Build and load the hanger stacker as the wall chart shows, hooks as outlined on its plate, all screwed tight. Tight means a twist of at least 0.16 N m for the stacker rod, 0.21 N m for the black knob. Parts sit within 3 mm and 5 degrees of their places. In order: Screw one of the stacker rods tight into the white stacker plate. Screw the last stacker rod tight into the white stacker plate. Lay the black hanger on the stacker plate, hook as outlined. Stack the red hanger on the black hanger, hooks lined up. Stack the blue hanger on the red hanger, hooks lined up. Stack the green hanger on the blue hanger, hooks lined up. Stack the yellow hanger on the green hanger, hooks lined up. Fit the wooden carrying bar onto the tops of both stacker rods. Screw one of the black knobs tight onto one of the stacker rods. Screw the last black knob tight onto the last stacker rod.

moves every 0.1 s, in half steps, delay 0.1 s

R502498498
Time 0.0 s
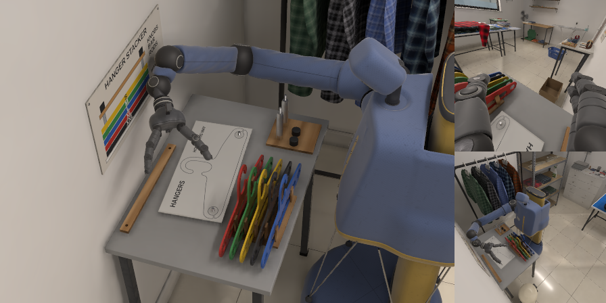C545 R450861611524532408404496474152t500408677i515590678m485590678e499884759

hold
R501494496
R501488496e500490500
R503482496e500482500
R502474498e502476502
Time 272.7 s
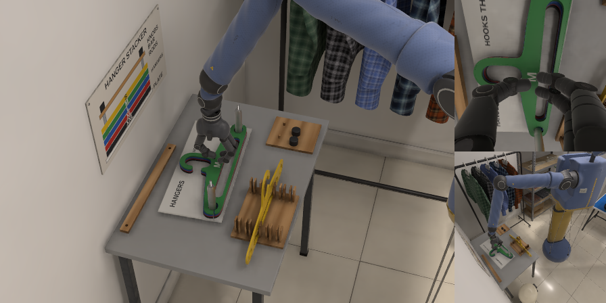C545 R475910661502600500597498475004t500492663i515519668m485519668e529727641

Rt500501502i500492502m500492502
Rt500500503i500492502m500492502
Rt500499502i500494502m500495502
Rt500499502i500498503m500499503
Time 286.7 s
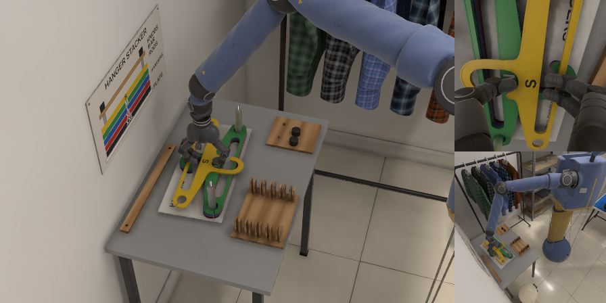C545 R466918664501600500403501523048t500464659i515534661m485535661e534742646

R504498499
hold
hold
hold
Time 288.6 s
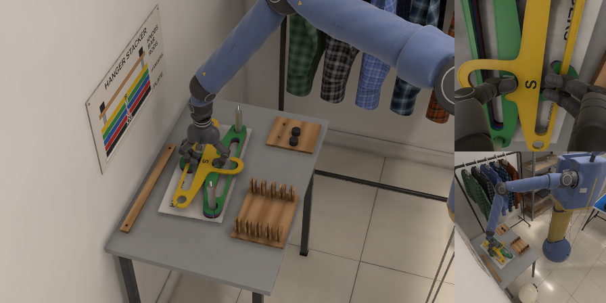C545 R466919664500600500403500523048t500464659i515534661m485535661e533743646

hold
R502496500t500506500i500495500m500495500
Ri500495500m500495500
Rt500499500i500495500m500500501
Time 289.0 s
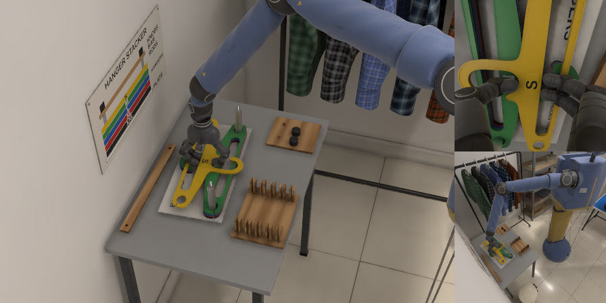C545 R466919664500600500403500523039t500469658i515530660m485529660e533743646

Rt500501499i500499499m500499499
Rt500503498m500498498
R502494498m500498499
R502486498t500504499i500498499m500497499
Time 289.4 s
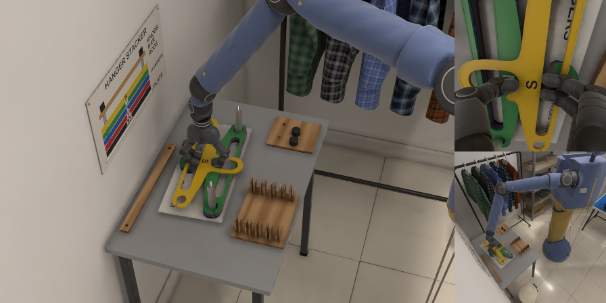C545 R466919664500600500403500523037t500469658i515529660m485528660e533743646

R502472500
R504456501i500497499
R504432501t500503499m500496499
R504402501t500504499i500496499
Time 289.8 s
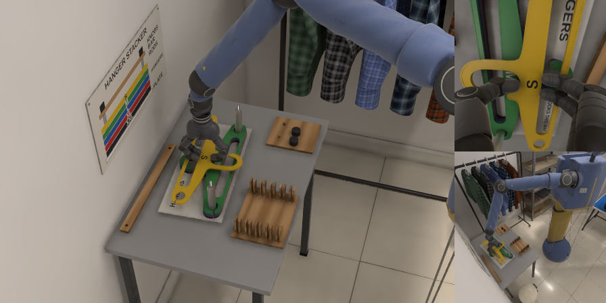C545 R466912664500600500403500523035t500470658i515528659m485528660e535739647

R502380500500498500500t500505498m500495499
R504372499t500506498i500496499
R511390496498482498500i500495498m500495498
R525434492499452496500m500494498
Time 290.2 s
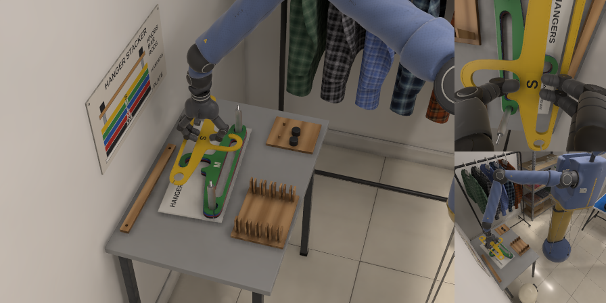C545 R467888664499600501402499521035t500470659i515528660m485528660e544722652

R534472487499432496500
R536492487498428498500
R534498489498426498500
R530498488498426498500
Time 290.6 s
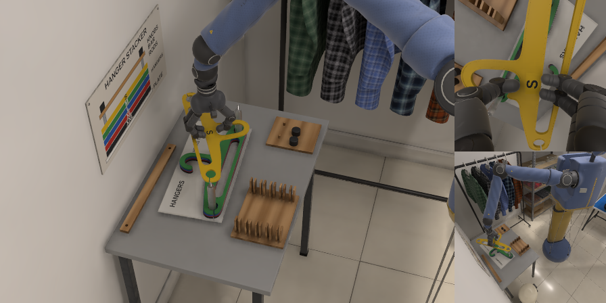C545 R473882662501600500404501473035t500470659i515528660m485528660e547713653

R524496491498428498500
R521496495498426498500
R515496496498426500500e491506495
R510496498498426500500e487506492
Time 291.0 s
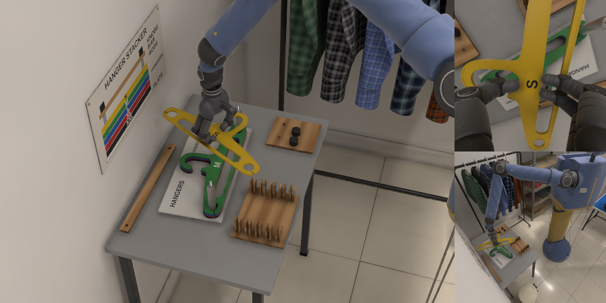C545 R478883660503600501433502426035t500470659i515528660m485528660e546709651

R506496499498426500500e485504490
R502496500498426502500
R496496501498426502500
R495496503498426502500
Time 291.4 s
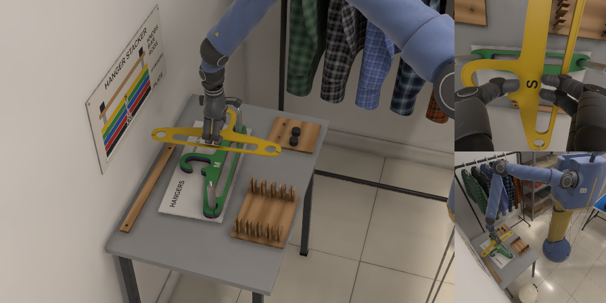C545 R478883660502600501482501402035t500470659i515528660m485528660e544706649

R495496503500428502500
R493494503500426502500
R495494503500426502500
R497494504500428502500
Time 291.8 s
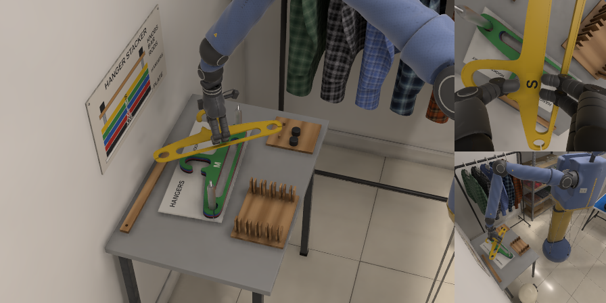C545 R476882661501600501536500407035t500470659i515528660m485528660e541705646

R499494504500426500500
R500494502498426500500
R502496502498426500500
R502496500498430502500
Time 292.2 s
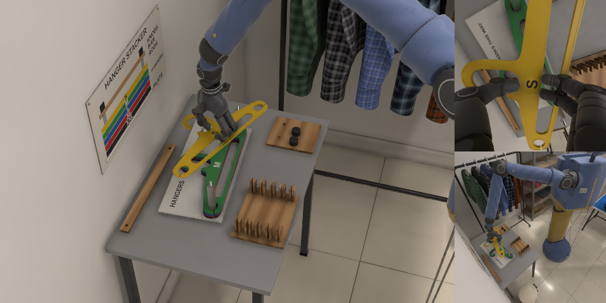C545 R475882662501600500580500440035t500470659i515528660m485528660e538703643

R502502500500442502500
R504514501500460502500
R504518499500476500500
R502508498500490500500t500507497i500495499
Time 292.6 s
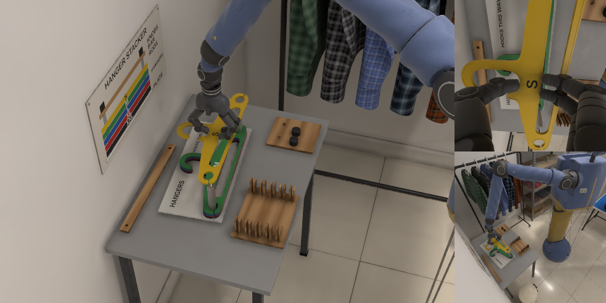C545 R475884662500600500597500474035t500470659i515528660m485528660e536703641

hold
R504496501
hold
hold
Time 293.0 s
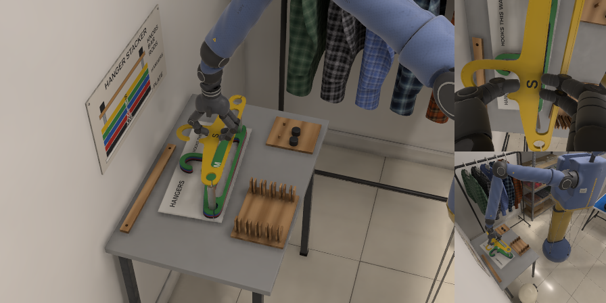C545 R475885662500600500597500477035t500470659i515528660m485528660e535704641

hold
R502508498
R500520498
R500528498502502502500
R502528500
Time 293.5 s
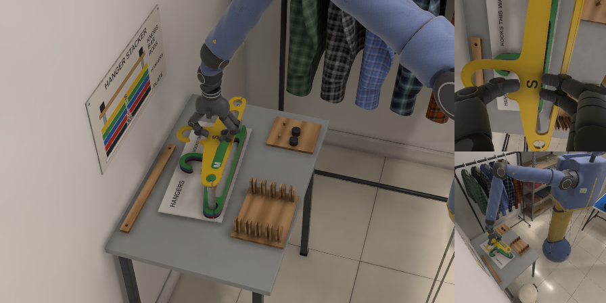C545 R475888661500600500597500476035t500470659i515528660m485528660e534707641

R504528499500500500500
R504532499
R504542499
R502554500
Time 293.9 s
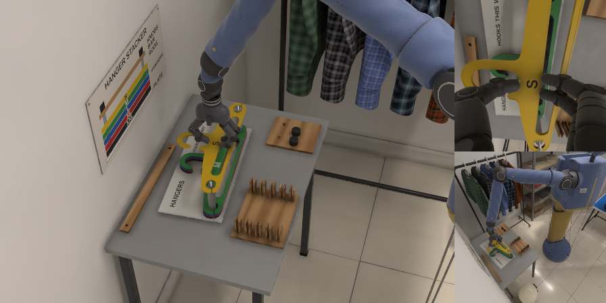C545 R475895661500600500597500476035t500470659i515528660m485528660e533713642

R504568499
R502572500
R502560498
R502542498
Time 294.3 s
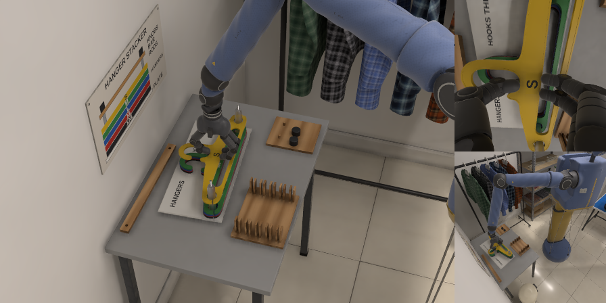C545 R475909662500600500597500476035t500470659i515528660m485528660e532727643

R504524499
R506514499
R504506501
R502502500
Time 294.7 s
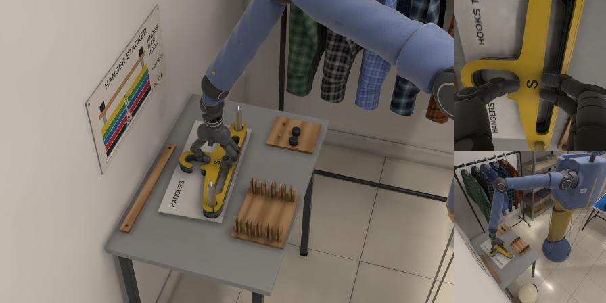C545 R475917661500600500597500476035t500470659i515528660m485528660e532734644

hold
R502496500
hold
hold
Rt500505498i500496498m500496499
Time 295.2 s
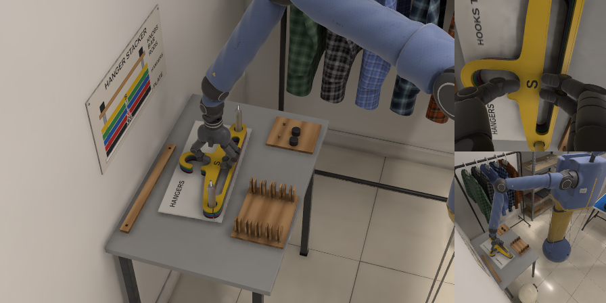C545 R475917661500600500597500476035t500470659i515528660m485528660e532735644

Rt500502499i500499499m500499499
Rt500499500i500501500m500501500
Rt500498500i500502500m500502500
Rt500496500i500504500m500504500
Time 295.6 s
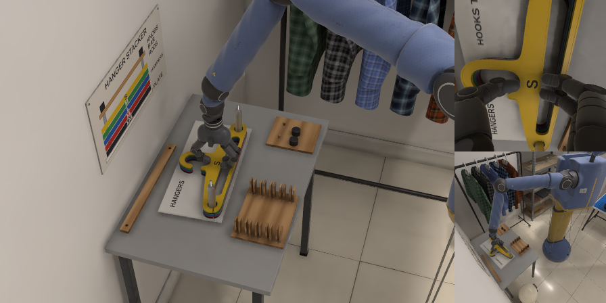C545 R475917661500600500597500476036t500470659i515528660m485528660e532735644

Rt500494500i500506500m500506500
Rt500496500
hold
R502494500
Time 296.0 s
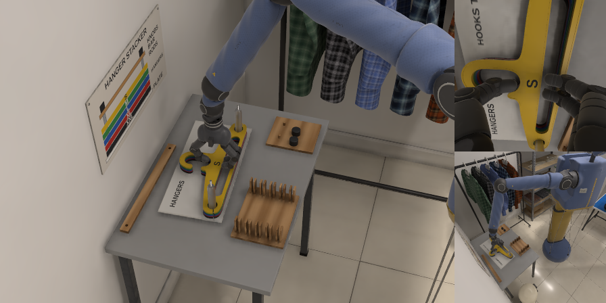C545 R475917661500600500597500476046t500465659i515534660m485534660e532734644

R502478500
R502460498
R502442500
R504436499
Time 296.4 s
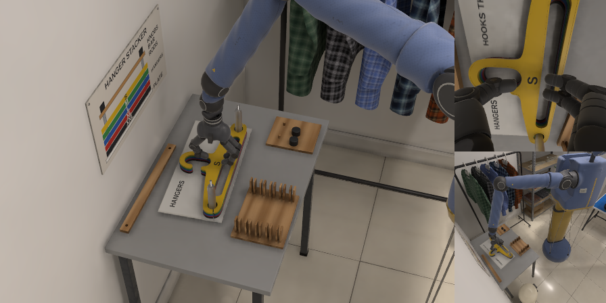C545 R475912661500600500597500476047t500465659i515534660m485534660e532731644

R502442500
R502460498
R502480498
R502492500
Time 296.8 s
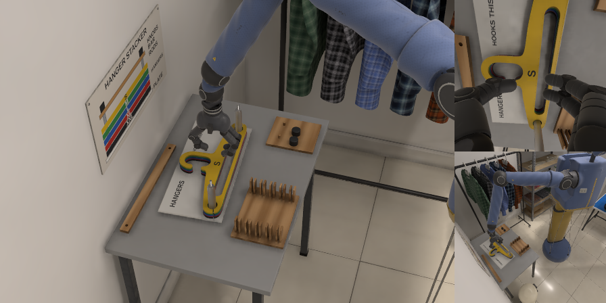C545 R475902661499600500597501476047t500465659i515534660m485534660e532720643

hold
hold
Rt500505505i500492504m500492504
Rt500512505
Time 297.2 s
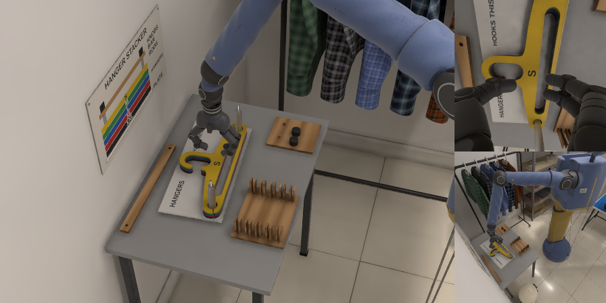C545 R475902661500600500597500476047t500465659i515534660m485534660e532720643

Rt500511506i500492504m500492504
Rt500514503i500492503m500492503
Rt500515501i500492503m500492503
Rt500517499i500492503m500492503
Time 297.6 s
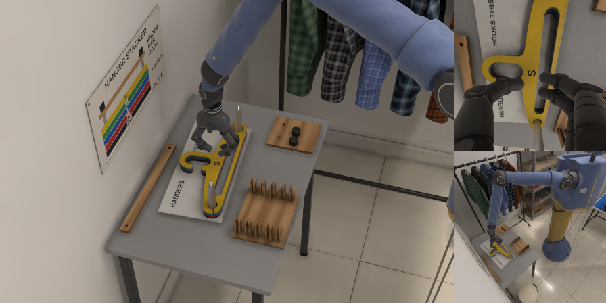C545 R475902661500600500597500476022t500480666i515524666m485524666e532720643

Rt500516497i500492502m500492502
Rt500510499i500492502m500492502
Rt500505500i500492502m500492502
Rt500501502i500492502m500492502
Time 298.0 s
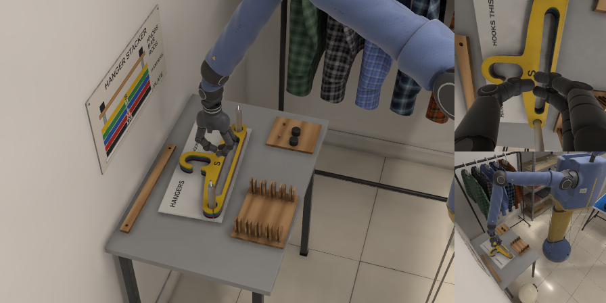C545 R475902661500600500597500476000t500497664i515514669m485515669e532720643

Rt500500502i500491501m500491501
Rt500499502i500492501m500492501
R498496498502500502500t500499503i500496502m500496502
R477498491506502511500t500497505i500499503m500499503
